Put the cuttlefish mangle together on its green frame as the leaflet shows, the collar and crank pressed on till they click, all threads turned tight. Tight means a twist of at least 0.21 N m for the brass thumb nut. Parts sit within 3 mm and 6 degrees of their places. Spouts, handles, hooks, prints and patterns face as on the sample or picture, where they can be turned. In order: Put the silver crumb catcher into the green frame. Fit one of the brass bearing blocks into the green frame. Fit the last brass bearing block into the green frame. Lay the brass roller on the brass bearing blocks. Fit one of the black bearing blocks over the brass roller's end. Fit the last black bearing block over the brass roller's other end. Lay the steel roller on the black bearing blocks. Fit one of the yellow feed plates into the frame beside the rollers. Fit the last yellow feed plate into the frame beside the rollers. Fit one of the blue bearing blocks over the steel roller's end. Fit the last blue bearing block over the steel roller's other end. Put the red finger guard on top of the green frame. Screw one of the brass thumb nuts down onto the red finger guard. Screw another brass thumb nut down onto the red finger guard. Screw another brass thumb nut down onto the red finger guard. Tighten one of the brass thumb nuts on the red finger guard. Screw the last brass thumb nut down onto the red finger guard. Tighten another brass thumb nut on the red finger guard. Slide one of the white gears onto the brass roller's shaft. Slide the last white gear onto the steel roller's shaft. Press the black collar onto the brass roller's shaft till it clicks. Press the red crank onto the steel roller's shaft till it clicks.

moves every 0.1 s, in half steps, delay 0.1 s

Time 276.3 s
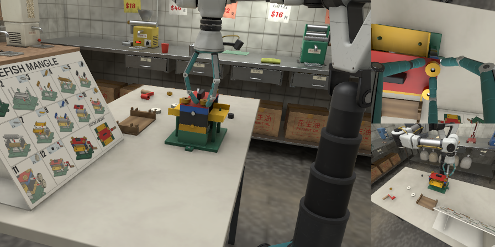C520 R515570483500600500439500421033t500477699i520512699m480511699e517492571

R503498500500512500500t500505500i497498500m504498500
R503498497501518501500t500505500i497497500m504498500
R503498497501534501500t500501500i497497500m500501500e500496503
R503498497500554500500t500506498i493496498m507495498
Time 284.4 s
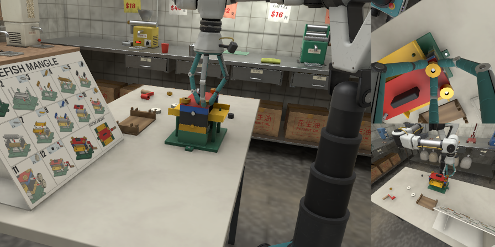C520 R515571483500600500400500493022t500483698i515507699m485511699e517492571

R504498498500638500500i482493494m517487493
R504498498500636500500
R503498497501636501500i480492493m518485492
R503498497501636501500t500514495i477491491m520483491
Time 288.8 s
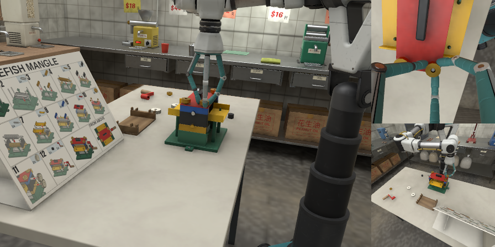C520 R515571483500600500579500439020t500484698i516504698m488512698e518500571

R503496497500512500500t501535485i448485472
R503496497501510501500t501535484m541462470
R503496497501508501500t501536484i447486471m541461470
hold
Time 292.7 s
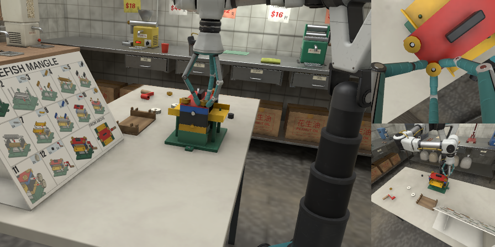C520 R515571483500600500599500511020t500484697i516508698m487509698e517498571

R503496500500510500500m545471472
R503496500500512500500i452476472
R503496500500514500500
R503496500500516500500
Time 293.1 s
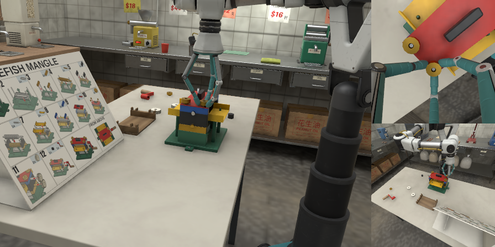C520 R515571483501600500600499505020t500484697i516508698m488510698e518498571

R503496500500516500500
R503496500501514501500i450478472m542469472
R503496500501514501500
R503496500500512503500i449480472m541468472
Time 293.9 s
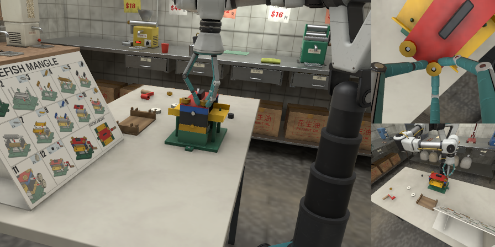C520 R515572482500600500599500489020t500484697i517506698m489511698e518499571

R504496501500512500500
Ri447483472m539465473
hold
Ri447484471m539464472
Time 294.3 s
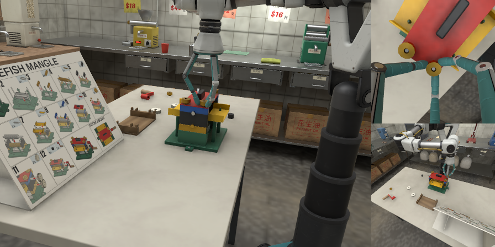C520 R515572482500600500599500484020t500484697i517506698m489511698e518499571

hold
R503496500i446485471m538464472
Rt500525490i461483481m531472481
Rt500509497i485495495m511490495
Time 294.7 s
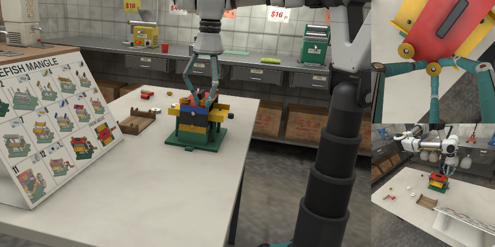C520 R515572483500600500599500484020t500484697i517507698m489510698e518499571

R503494500t500499500i501500500m500501500
Rt500499500i501501500m499501500
R503494500t500499500i501501500m499500500
R503488500t500498500i501501500m499500500
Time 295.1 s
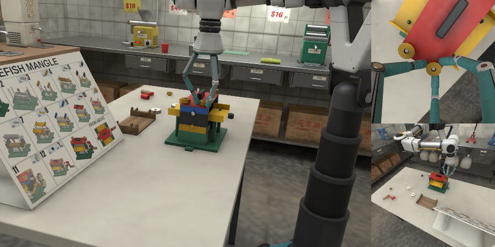C520 R515571483500600500599500484026t500481698i519507699m487513699e518499571

R500480500500498500500t500497500i502502500m498501500
R490468502500484500500t500497500m498501500
R478458507500468500500t500499500
R461454510500448500500t500501500i501501500m498500500
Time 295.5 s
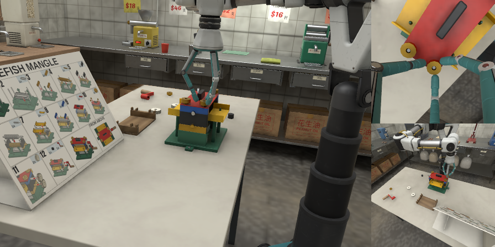C520 R514567483500600500599500489031t500478698i521509699m484513699e518496572

R447458513500432500500t500499501i501502500m495500500
R445478515501430501500t500497501i501503500m495500500
R454500512500440500500t500497501m496500500
R472514507500462500500t500498501
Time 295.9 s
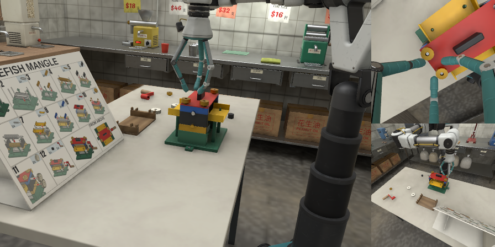C520 R504562486501600500596499527036t500476698i522512699m480513699e518493573

R487518502t500498501i500501501
R500512500500494503500m499500501
hold
R504500498
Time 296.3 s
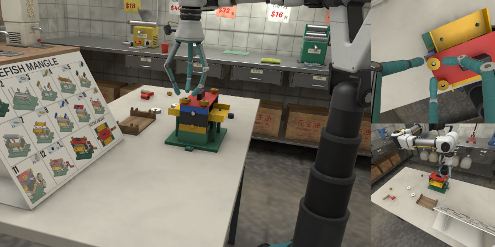C520 R501565486500600500592500539039t500474700i523513700m478514700e518495573

hold
R501498499
Rt500502500i498499500m502498500
R501504499t500506499i493496498m507495498
R501512499t500502500i498499500m502499500
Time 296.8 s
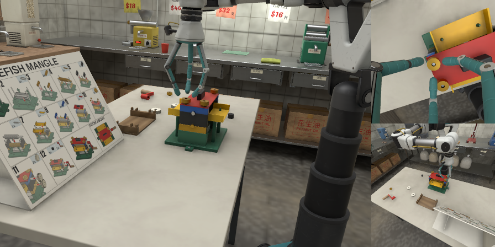C520 R501565486500600500592500539036t500475699i521512700m479512700e518495573

R503520500
R503524500
R503524500
R503520500
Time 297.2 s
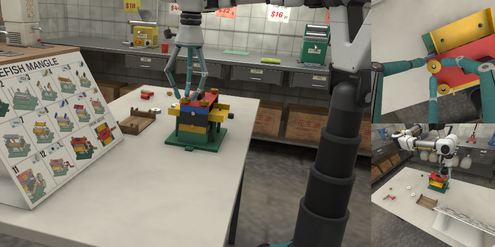C520 R501569487500600500592500539033t500477699i520511700m480512700e518497573

hold
hold
hold
R503498497500504500500t500503500i497498500m503498500
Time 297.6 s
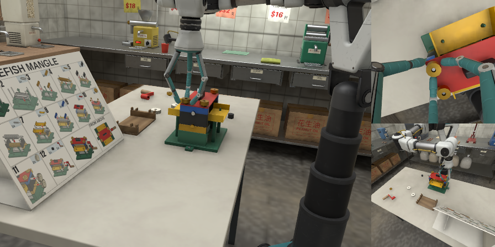C520 R501571487500600500592500539033t500477699i520511700m480512700e518497573

R503498497500506500500t500505500i495497500m505497500
R503498497500506500500t500505500m505497500
R503498500500504500500t500505500i499500500m504497500
R503498500500504500500t500504498i493496497m507496497
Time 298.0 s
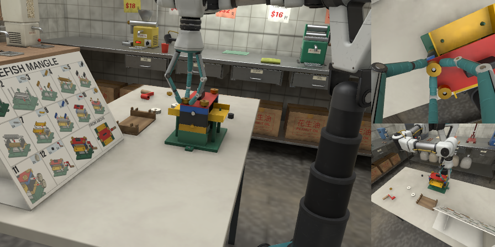C520 R501571487500600500593500536025t500482700i517510700m484510700e518497573

R503498500500506500500t500511496i483490493m516490493
R501498499500506500500t500513495i481489492m519489492
R501498499500506500500t500512496i482490493
hold
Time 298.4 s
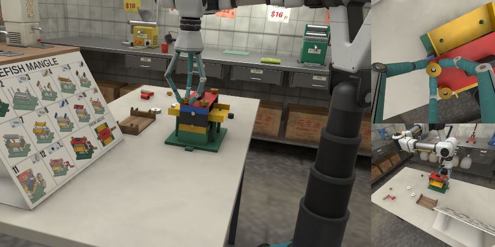C520 R501571487500600500594500533022t500484698i516508699m485509699e518498573

hold
Ri481491493m517489493
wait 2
R504496498500502500500t500519493i472486488m526483487
R504496498500504500500t500525490i465482484m533479483
R503496500500508500500t500527489i462480481m536477481
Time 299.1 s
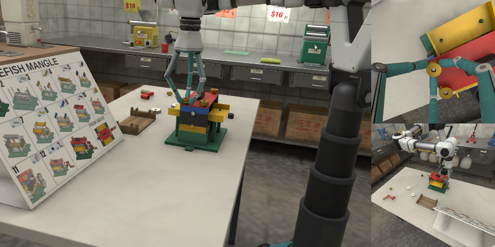C520 R501571487501600500595499531021t500484698i516508699m486509699e518498573

R503496500501510501500t500531486i457478477m540475477e500494503
R503496500501518501500t500534484i453476473m544472473
R504496498500524500500t500536483i451475471m546470471
R503496500500526500500t500535484
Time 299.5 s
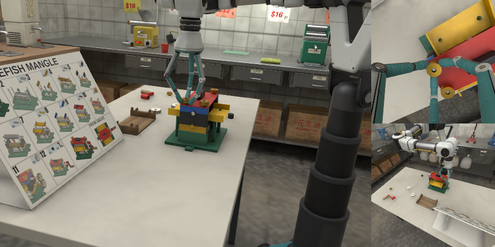C520 R501571486500600500597499522020t500485697i517507699m487511699e518497573

R503496500500526500500i449477471m544468471
R503496500500526500500i448478471m543467472
R504496501500526500500i448480471m542466472
R504496501499524501500i447481471m540465472
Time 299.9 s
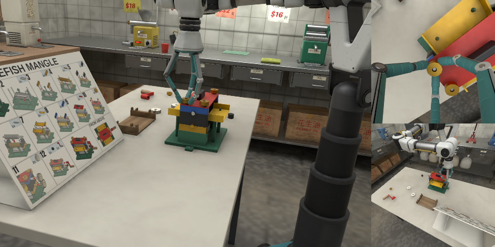C520 R501571486501600500600499507020t500485697i518505699m490512698e518498573

R504496501501524501500i446483471m539464472
R503496503501524501500i445484471m538463472
R503496503501522501500i444486471m537462473
R504496501500520500500i444486471m537460472
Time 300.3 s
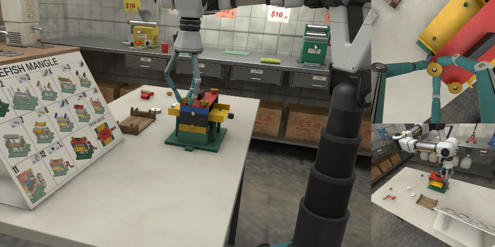C520 R501571487500600500600500493020t500485697i517503698m490514698e518498573

R504496498500518500500i445488471m537458471
R503496497500518500500t501535484i445490472m537457471
R503496497500520500500t501535484i445491472m536456471
R504496498500518500500t501535484i445492472m535454471
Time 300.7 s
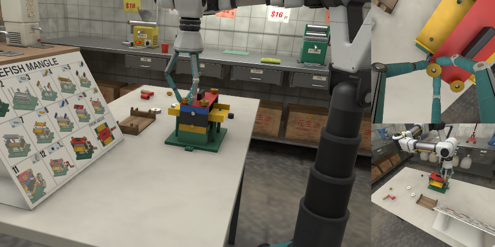C520 R501571487500600500598500483020t500485697i517502698m490515698e518498573

R504496498500518500500
R503496497500516500500t501535484i444495472m534452470
R503496497500516500500t501535484i444496473m533450470
R506496497499516501500t501535484i444498473m532448470
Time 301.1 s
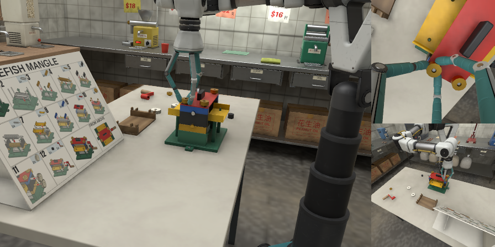C520 R501571487501600500596499473020t500485697i517501698m491516698e518498573

R506496497500516503500t501535484i444499473m531447469
R506494497501514501500t501534484i443501473
R506494497500514500500t502534484
R506494497500514500500t502534485
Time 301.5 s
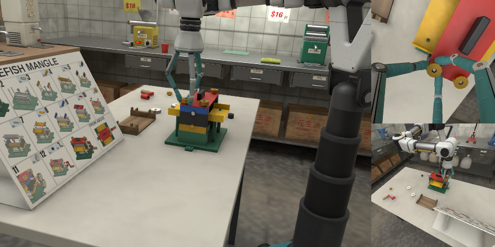C520 R501571487500600500594500466020t500486697i517500698m493517698e518498573

R506494497500514500500t502534485m529446470
Rt502534485
Rt502534484i442502472
Rt502534484
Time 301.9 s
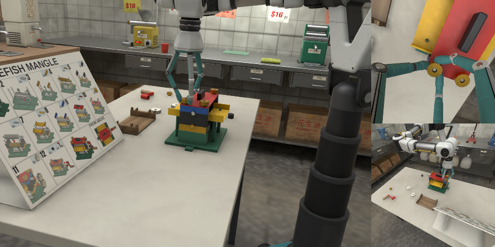C520 R501572487500600501592500461020t500486697i517499698m495518698e518499573

Rt502534484
Rt502534485
Rt502526490i453498480m524457479
Rt501509497i485498496m510488496
Rt500499500i501500500m500501500
Ri501501500m499501500
R504492498t500499500i500502500m498501500
R504488498t500499500i500502500m498501500
R504484498t500495500i504507500m492501500
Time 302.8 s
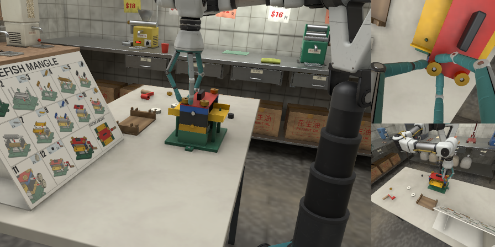C520 R501571486500600500592500460027t500482698i521499699m493519698e518498573

R504476498t500490501i506511500m488499501
R503472500t500490501i504512500m488496501
R503472500t500496501i501507501m492496501
R503478500i499503501m496497501
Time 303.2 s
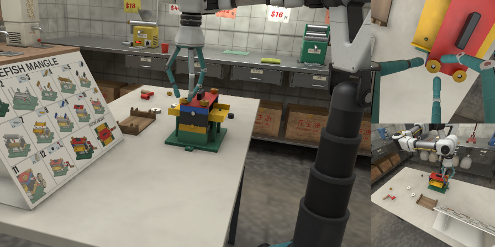C520 R501567486500600500592500460042t500471699i525512699m480516699e518497573

R501486499m498498501
R501492499i499501500
Rm499499500
hold
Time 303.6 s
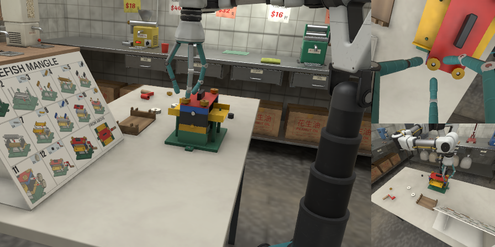C520 R501565487500600500592500460042t500472699i524514699m477514700e518496573

hold
R503498500500484500500t500504501i496498500m503498500
R503498500500464500500e502492507
R503500500500432500500t500503499i495497499m506496498
R504500498500406500500t500501500i499500500m501500500
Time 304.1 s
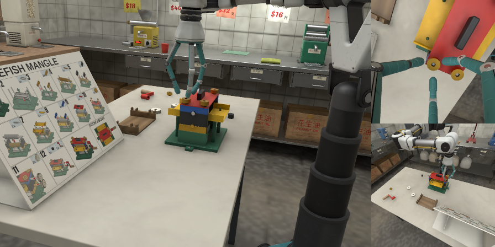C520 R501565487500600500596500473035t500476700i521512699m479512700e518495573

R504502498500398500500
R501504499499406501500
R501514499499438501500m499500500
R503522500500468500500
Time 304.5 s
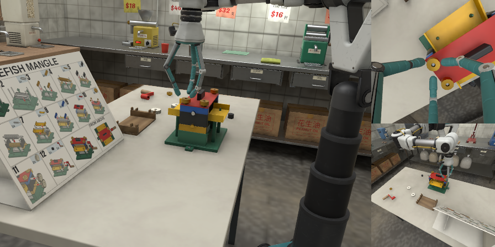C520 R501566487500600500595500531034t500477700i520512699m480512700e518495574

R504526498
R504522498
R504514498
hold
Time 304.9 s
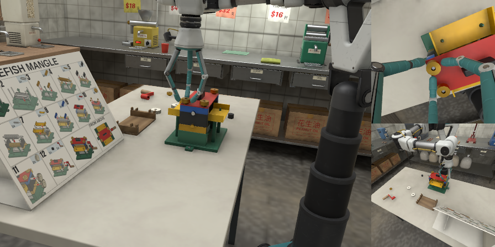C520 R501570487500600500592500539034t500477700i520512699m480512700e518497573

hold
R501498499
hold
Rt500504500i498498500m503499500
R504498498500502500500t500506500i496497500m505498500
R504498498500506500500t500506500m504497500
